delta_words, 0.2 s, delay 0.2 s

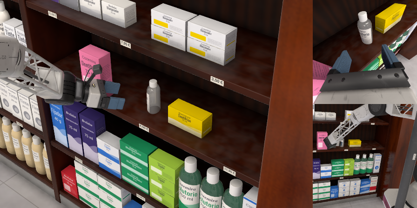R -145 962 1401, 93 31 22, 23 0 -97, 81. Camera 1036, -1 58 81, 100 2 0

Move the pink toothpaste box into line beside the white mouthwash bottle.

R left 94 away 15 cw 2
